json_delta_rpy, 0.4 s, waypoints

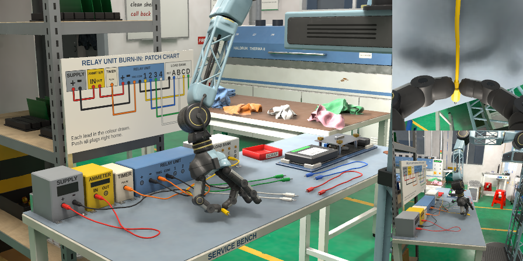R 454 174 33, -34 -10 -94, -21 -96 18, 4, tips 0 -16 159, 30 101 174, 0 12 161, -30 100 174. Base. Camera -629 1091 571, 78 -59 -21, -61 -79 -1

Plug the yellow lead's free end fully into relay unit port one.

{"arm": {"position": {"x": -0.1, "y": -0.4, "z": 13.2}, "rotation": {"roll": -0.9, "pitch": 0.3, "yaw": 0.0}, "grip": 0.00, "thumb": {"thumb_x": 0.0, "thumb_y": 6.0, "thumb_z": -3.9}, "index": {"index_x": 0.0, "index_y": -6.0, "index_z": 2.4}, "middle": {"middle_x": 0.0, "middle_y": -9.6, "middle_z": -5.9}, "ring": {"ring_x": 0.0, "ring_y": -4.6, "ring_z": 1.8}}, "base": {"forward": 0.2, "left": 0.0, "turn_left": 0.0}}
